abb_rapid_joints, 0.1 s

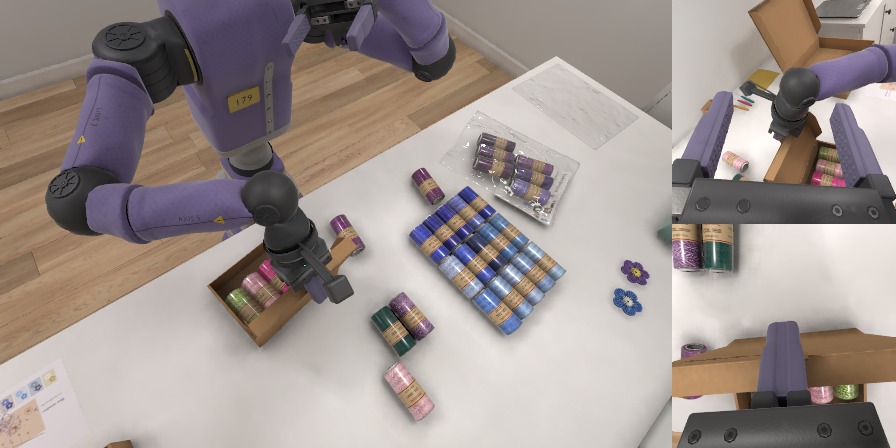R joints 91 41 -76 99 66 -81 -132, 471 -118 206, 46 7 -88, 15 -99 0, 0. L joints 84 35 -27 141 -114 71 23, 306 -3 464, 57 -82 -7, -78 -51 -35, 68. Torso joints 310. Camera 587 -216 678, -36 35 -87, 60 80 8
T_ROB_R: MoveAbsJ [90.5,41.1,-76.2,99.3,66.1,-81.5,-131.7], vmax, fine, tool0;
T_ROB_R: g_MoveTo 0.0;
T_ROB_L: MoveAbsJ [83.9,35.0,-26.6,140.6,-113.7,71.5,23.2], vmax, fine, tool0;
T_ROB_L: g_MoveTo 68.0;
Set_torso [310.1];

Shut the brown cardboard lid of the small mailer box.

T_ROB_R: MoveAbsJ [90.3,44.0,-75.8,105.6,66.3,-83.0,-128.6], vmax, fine, tool0;
T_ROB_R: g_MoveTo 0.2;
T_ROB_L: MoveAbsJ [84.0,35.0,-26.6,140.7,-113.8,71.6,23.4], vmax, fine, tool0;
